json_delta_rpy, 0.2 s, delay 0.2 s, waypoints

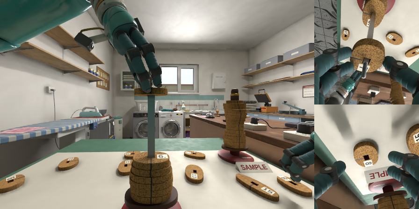R 452 -374 67, 45 3 -89, 13 99 10, 58, tips 0 -38 145, 12 37 146, -12 37 146. L 414 12 272, 0 -44 -90, 97 20 -10, 40, tips 0 31 146, 12 -27 147, -12 -25 146. Base. Head -1 0. Camera 192 -2 234, 100 -2 0, -2 -100 0

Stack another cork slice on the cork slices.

{"right": {"position": {"x": -0.4, "y": -0.2, "z": 0.7}, "grip": 0.45, "thumb": {"thumb_x": 0.0, "thumb_y": 0.3, "thumb_z": 0.0}, "index": {"index_x": 0.0, "index_y": -0.2, "index_z": 0.0}, "middle": {"middle_x": 0.0, "middle_y": -0.3, "middle_z": 0.0}}, "left": {"position": {"x": 0.0, "y": -0.1, "z": -67.3}, "rotation": {"roll": 0.0, "pitch": -0.2, "yaw": -1.2}, "grip": 0.21, "thumb": {"thumb_x": 0.0, "thumb_y": -6.2, "thumb_z": -1.1}, "index": {"index_x": 0.0, "index_y": 7.0, "index_z": -1.6}, "middle": {"middle_x": 0.0, "middle_y": 5.1, "middle_z": -1.6}}, "base": {"forward": -0.7, "left": 0.4, "turn_left": 0.0}, "head": {"pan": 0.0, "tilt": -0.1}}
